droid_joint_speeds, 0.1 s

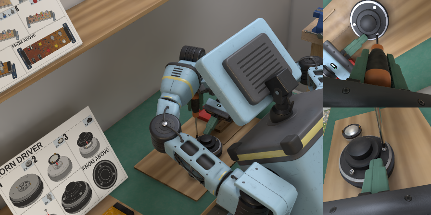R joints 107 54 -82 110 122 -45 -54, 489 -89 68, 0 85 -53, 100 1 1, 0. L joints 135 1 -75 73 -83 108 -153, 507 -48 205, -1 0 -100, 75 66 -1, 29. Torso joints 311. Base. Camera -456 1145 1360, 55 -58 -60, -76 -64 -7

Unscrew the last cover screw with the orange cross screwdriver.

[0.00, 0.00, 0.00, 0.00, 0.00, 0.00, 0.00, 1.00, 0.00, 0.00, 0.00, 0.00, 0.00, 0.00, 0.00, 1.00, 0.000, 0.000, 0.000, 0.00]
